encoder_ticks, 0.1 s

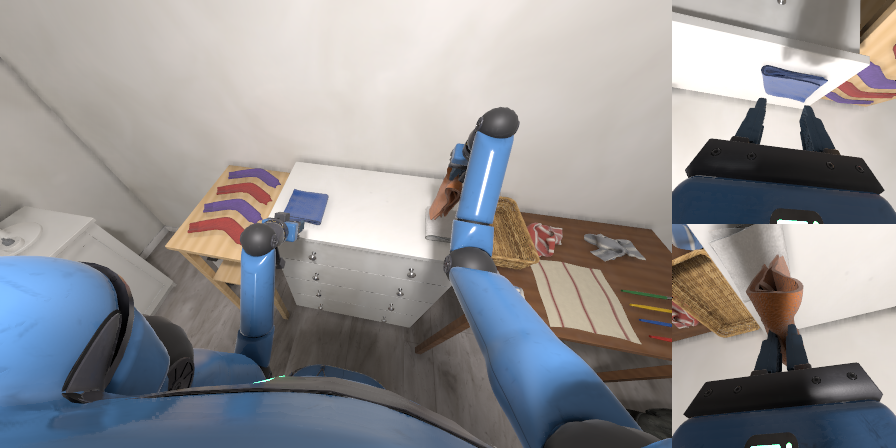R joints 2 52 83 -2 -112 3, 727 -246 625, 38 -4 -92, 10 99 0, 13. L joints 5 -2 139 3 -89 -3, 513 239 524, 75 0 -67, -1 100 0, 48. Torso joints 727. Base. Head 11 52. Camera 106 16 1084, 61 12 -78, 20 -98 0
2073,2641,2987,2028,775,2080,13,2102,2025,3634,2087,1033,2015,48,727,0,0,2048,2178,2635

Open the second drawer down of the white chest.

2074,2641,2987,2033,775,2079,7,2103,2026,3633,2088,1033,2015,48,728,0,0,2048,2179,2635
